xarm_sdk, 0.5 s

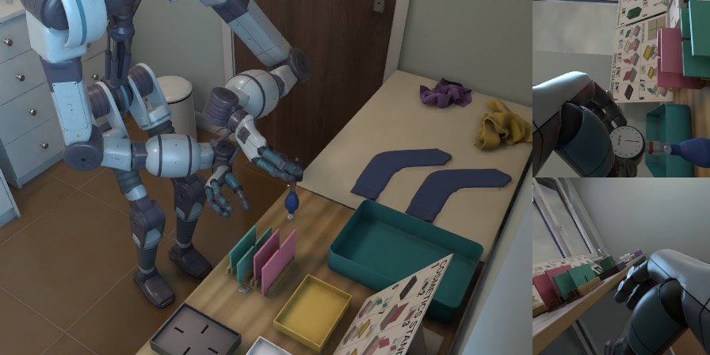R 422 17 681, 94 -16 -31, -3 -92 40, 56, tips 21 20 153, 34 96 155, 9 97 155. L 593 58 910, 70 50 -51, -69 64 -33, 47, tips 21 -24 153, 31 -93 155, 6 -89 154. Camera 1277 -725 1769, -53 54 -65, 72 70 0
right.set_servo_cartesian([422.3, 17.1, 680.6, 127.7, -59.6, 46.3])
right.set_gripper_position(403)
right.move_thumb(21.3, 19.5, 153.1)
right.move_index(33.6, 95.9, 154.8)
right.move_middle(9.3, 96.8, 154.9)
left.set_servo_cartesian([592.7, 57.7, 909.8, -147.7, 52.5, -106.1])
left.set_gripper_position(336)
left.move_thumb(20.6, -23.6, 153.0)
left.move_index(30.6, -92.9, 154.7)
left.move_middle(6.1, -89.4, 154.2)

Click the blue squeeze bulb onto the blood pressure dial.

right.set_servo_cartesian([422.5, 16.8, 680.7, 127.7, -59.6, 46.3])
right.move_thumb(21.3, 19.1, 153.9)
left.set_servo_cartesian([590.1, 56.6, 901.9, -147.7, 52.5, -106.1])
left.set_gripper_position(228)
left.move_thumb(24.4, -61.7, 141.9)
left.move_index(29.5, -66.2, 147.6)
left.move_middle(6.1, -76.9, 150.3)
